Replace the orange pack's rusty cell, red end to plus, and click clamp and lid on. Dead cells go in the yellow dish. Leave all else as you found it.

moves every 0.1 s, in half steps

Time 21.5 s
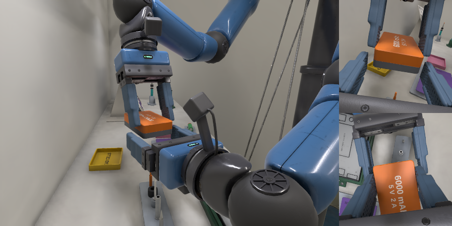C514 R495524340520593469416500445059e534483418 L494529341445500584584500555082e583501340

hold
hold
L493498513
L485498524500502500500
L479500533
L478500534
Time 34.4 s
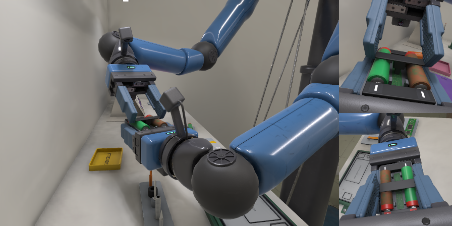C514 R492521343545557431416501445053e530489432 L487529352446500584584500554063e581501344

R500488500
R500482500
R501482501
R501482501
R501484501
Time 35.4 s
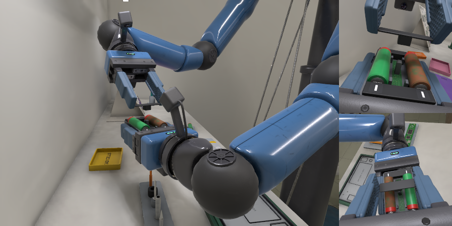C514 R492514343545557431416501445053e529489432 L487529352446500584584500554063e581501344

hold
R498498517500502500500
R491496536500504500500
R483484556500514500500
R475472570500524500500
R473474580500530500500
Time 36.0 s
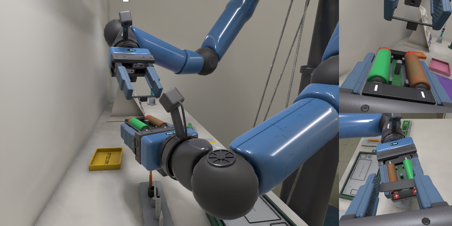C514 R489511355537557427411500455053e533495440 L487529352446500584584500554063e581501344

R473484583501534501500
R472504581501536501500
R471524580500536500500
R472542576500536500500
R473558571500536500500
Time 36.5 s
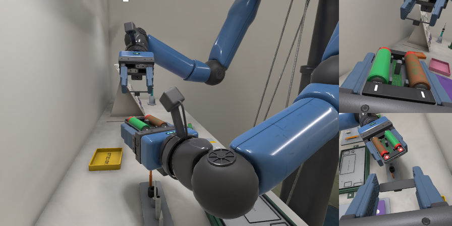C514 R481514377511557419401500487053e545505454 L487529352446500584584500554063e581501344

R477572567500536500500
R479582563500536500500
R480588556500536500500
R481590548501536501500
R484588543501536501500
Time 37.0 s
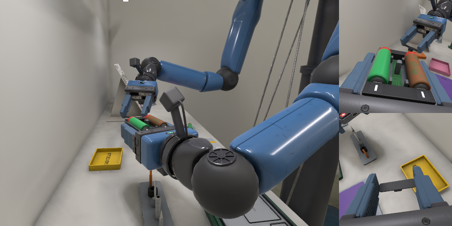C514 R475536393483557420402500521053e561510463 L487529352446500584584500554063e581501344

R487584537500536500500
R488576530500532500500
R492566523500524500500
R495554514500516500500
R499544507500510500500
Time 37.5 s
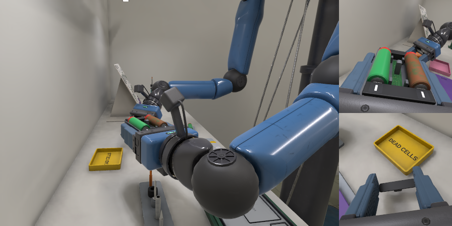C514 R472556401463557427411501545053e570512466 L487529352446500584584500554063e581501344

R499530501
R500520500501500501511
R500510500
R501502501500500500500
hold
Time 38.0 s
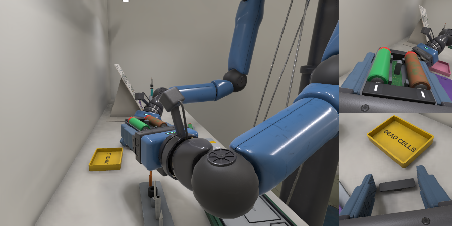C514 R472561401462557428412500547064e570512466 L487529352446500584584500554063e581501344

hold
hold
R501480499499500501500
R501460496496500504511
R507450490488504513500
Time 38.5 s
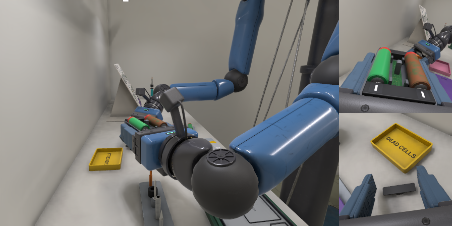C514 R472556401460554426412499547064e571512466 L487529352446500584584500554063e581501344

R512446484476508519500
R517448480472510520500
R518450478471512522500
R522448474471514522500
R525442468472514520500
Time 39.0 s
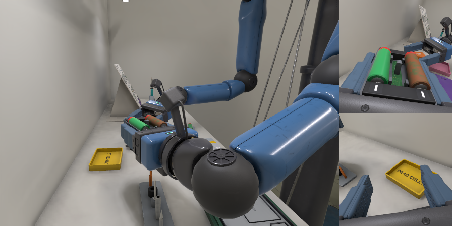C514 R477541394443525422419495558075e582512470 L487529352446500584584500554063e581501344

R532436461474516519500
R537432455473518516500
R537442455479516510500
R532450458486514506500
R526450458487514505500
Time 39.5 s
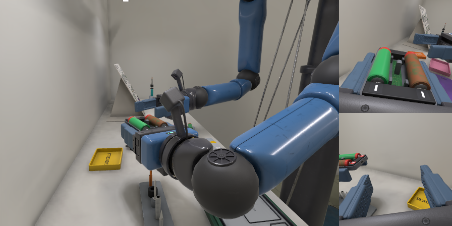C514 R486526382430504429429499570075e587511476 L487529352446500584584500554063e581501344

R525454457492514500500
R525460457496512496500
R526464458500512492500
R526462450503514486500
R528460439507516479500
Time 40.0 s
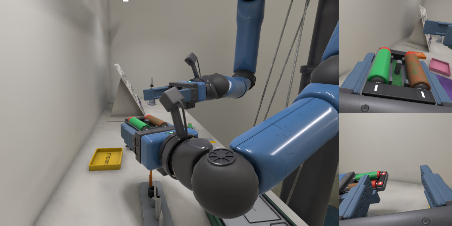C514 R493515369421509439439505579075e582512475 L487529352446500584584500554063e581501344

R527468440514514471500
R523480447518512470500
R517488456521506470500
R512494464523502470500
R511498469525500471500
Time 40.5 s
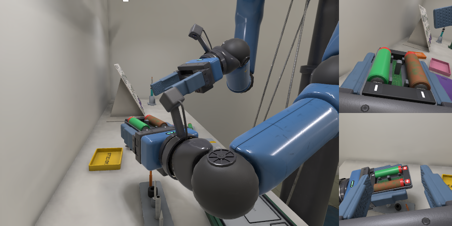C514 R498511356424541449447506584075e573511458 L487529352446500584584500554063e581501344

R508500469525498474500
R501508470521496481500
R492514473515498487500
R493510485
R496502496503500497500
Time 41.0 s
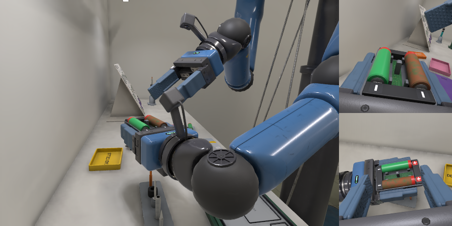C514 R498513349431557455446501584075e568508444 L487529352446500584584500554063e581501344

hold
R501498501
R501500501
R493510496
R483522489501500501500
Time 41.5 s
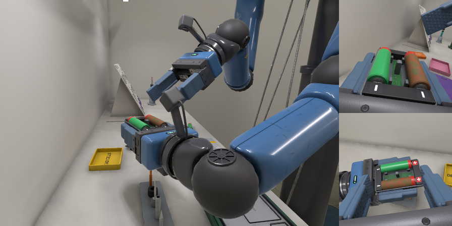C514 R497514349432558455446501584075e567508444 L487529352446500584584500554063e581501344

R481528488
R486530489501502501500
R491526495
R497518497
R500510500
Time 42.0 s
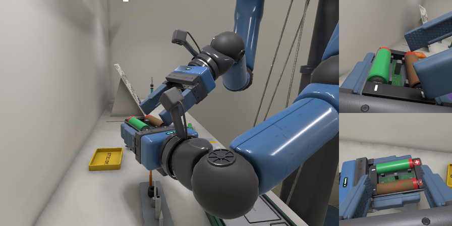C514 R494521347431558457446499584075e566508443 L487529352446500584584500554063e581501344

R501504501
R501500501
R500498500500500500478
R500498500
hold
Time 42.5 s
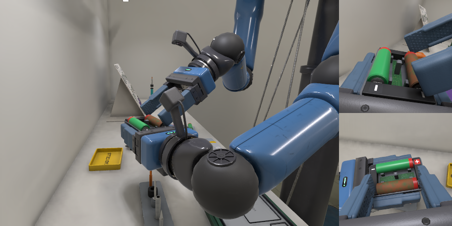C514 R494521347431558457446499584065e566508443 L487529352446500584584500554063e581501344

hold
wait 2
R501494501
R500490500
R501484499
R501476499
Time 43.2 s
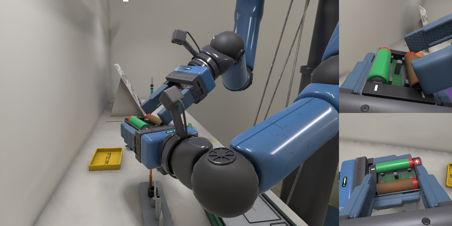C514 R493521347431558457446499584064e566508442 L487529352446500584584500554063e581501344

R503472500
R501472501
R501480501
R500484500
R500490500
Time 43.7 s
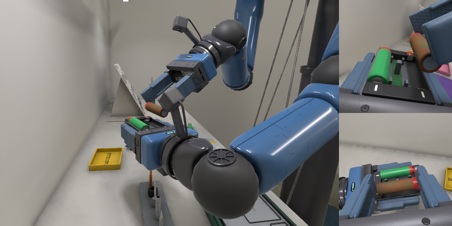C514 R494514347431558457446499584064e565507441 L487529352446500584584500554063e581501344

hold
hold
hold
R495496514
R488488527500504503500
R484468543499510504500
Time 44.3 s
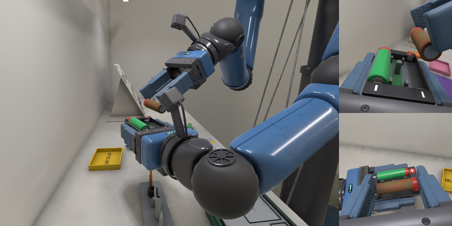C514 R492513350430557457447499585064e566507442 L487529352446500584584500554063e581501344

R481448554499514504500
R480438564500516506500
R477440570500518506500
R476460568499518504500
R474484561499516504500
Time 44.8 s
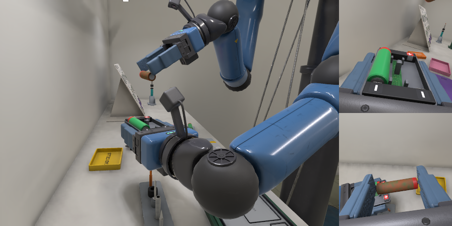C514 R487499367422554468460498592064e566508446 L487529352446500584584500554063e581501344

R470514554500516503500
R466538550500516500500
R463564545499514499500
R463582536497514500500
R464592529500512500500
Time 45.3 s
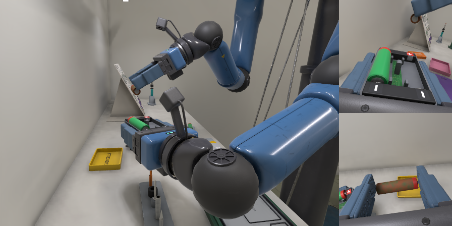C514 R477512380418553478474499597064e568510454 L487529352446500584584500554063e581501344

R465594522500512500500
R468598516499510499500
R469596512497508497500
R468586508500508497500
R470574505500506497500
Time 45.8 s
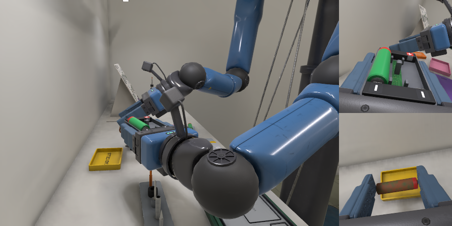C514 R468538384417554486483500599064e567510455 L487529352446500584584500554063e581501344

R476556502
R482538499
R490518499
hold
hold
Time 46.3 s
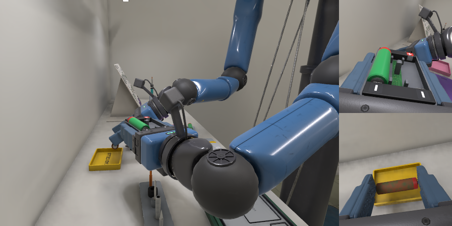C514 R463547384417555487484500599064e564510453 L487529352446500584584500554063e581501344

hold
R489508497
R477520495
R473526494
R474530495
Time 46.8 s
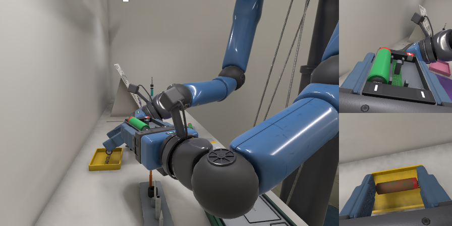C514 R459552383417555487484500599064e561509450 L487529352446500584584500554063e581501344

R484530496
R496528499
R501522501
R501514501500500500511
R500506500
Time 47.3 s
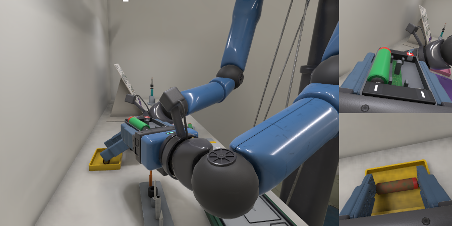C514 R457558383417555487484500599064e559508448 L487529352446500584584500554063e581501344

R500502500
hold
hold
hold
hold
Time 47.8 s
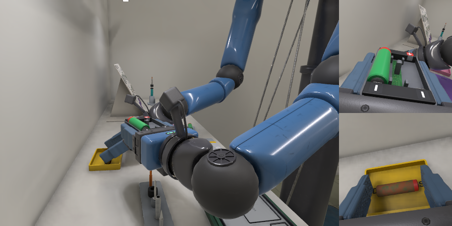C514 R457558383417555487484500599075e559508448 L487529352446500584584500554063e581501344

hold
R501482499
R503462500500498500460
R516442501501494501460
R531430502501490501460
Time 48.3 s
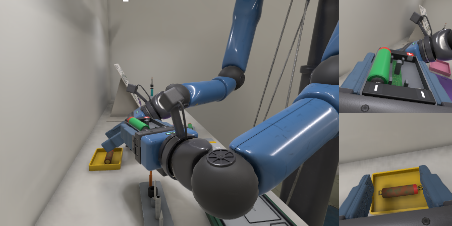C514 R460549383418554484481499598064e561509450 L487529352446500584584500554063e581501344

R551428499501486501460
R565428493500484503460
R573432484500482503500
R576436476501482501500
R574440466501484499500
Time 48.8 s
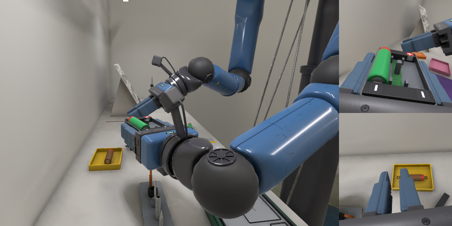C514 R478530379420554472466498594017e571511459 L487529352446500584584500554063e581501344

R573442456501484499500
R568446446501484499500
R564448439500484497500
R555452428501482496500
R545458421501482496500
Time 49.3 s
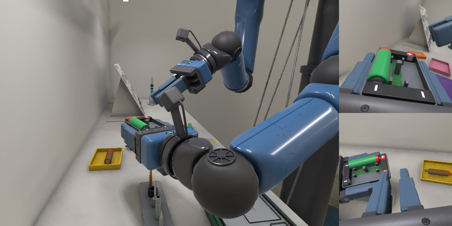C514 R495516362427556461451498587017e571511455 L487529352446500584584500554063e581501344

R528470424501486496500
R513484435501490496500
R498498451
R488506469
R490506487
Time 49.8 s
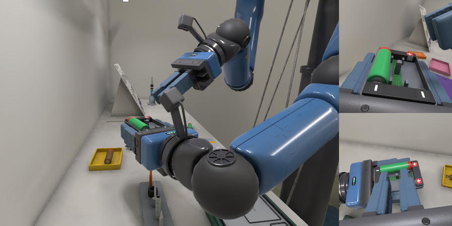C514 R496514348431558457446499584017e567508443 L487529352446500584584500554063e581501344

hold
hold
hold
R487510490
R474520481
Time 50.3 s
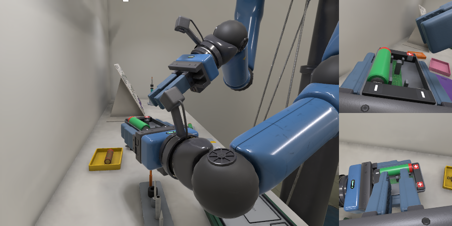C514 R494516347431558457446499584017e566507442 L487529352446500584584500554063e581501344

R470528479
R476528485
R487524493
R497518497500498500500
R501510501
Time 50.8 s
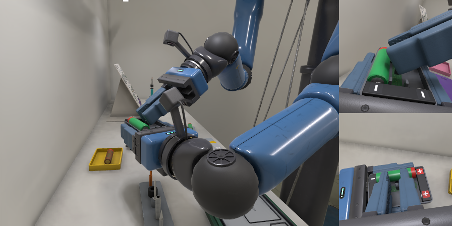C514 R489522344431558456446499584017e564506440 L487529352446500584584500554063e581501344

hold
hold
R501500499500500500483
hold
hold
hold
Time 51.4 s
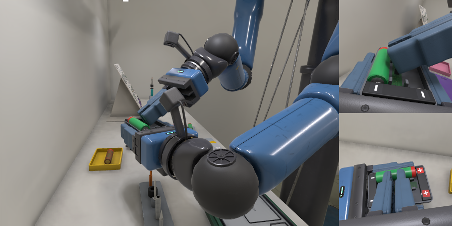C514 R489522344431558456446499584006e564506440 L487529352446500584584500554063e581501344

hold
hold
hold
hold
L499498501500500500525
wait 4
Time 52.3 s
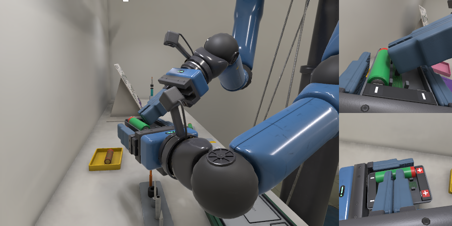C514 R490522344431558456446499584005e564506440 L486529352446500584584500554083e581501344

hold
L507500493
L516500477
L529500458
L538500443
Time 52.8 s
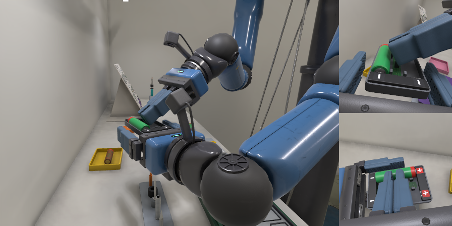C514 R490522344431558456446499584005e564506440 L490529347446500584584500554088e582501342

R496502510 L544500434499500499500
R486508526500502500500 L545502433491496495500
R473514549500508500500 L541508440484492490500
R460518570499518501500 L534512455478490485500
R454522586499524501500 L529514464474488481500
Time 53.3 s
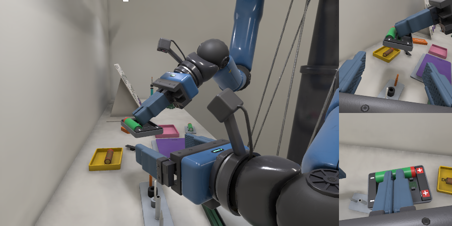C514 R484526354428558461451499587005e565508445 L501531330442513581581500558088e589503339

R450522596499528501500 L529516467476486479500
R447522602500530500500 L532520467476486479500
R446522600500528500500 L533520465476486479500
R447520599500528500500 L532518464477488478500
R448520600500528500500 L532518464477488478500
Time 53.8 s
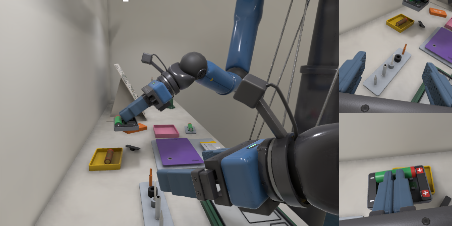C514 R470532381421558480476500597005e566510454 L510536321438543566573500569088e597506343

R447520599500528500500 L530518468480488481500
R448524600501530501500 L528514471485492483500
R448528600500530503500 L519508480493496490500
R451532597499530501500 L508504491497498497500
R452536593500532500500
